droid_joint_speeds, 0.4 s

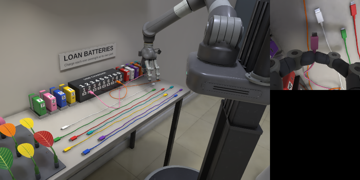R joints 91 67 53 101 131 -64 61, 385 -417 88, -4 6 -100, -63 77 7, 0, tips 0 -11 159, 30 95 176, 0 7 161, -30 95 175. Torso joints 863. Base. Camera 223 848 608, 16 -88 -46, -97 -22 8

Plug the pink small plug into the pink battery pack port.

[-0.26, 0.00, 0.09, 0.25, -0.17, 0.02, -0.13, 1.00, 0.000, 0.000, 0.000, 0.000, 0.000, 0.000, 0.000, 0.000, 0.000, 0.000, 0.000, 0.000, 0.000, 0.000, 0.000, 0.000]
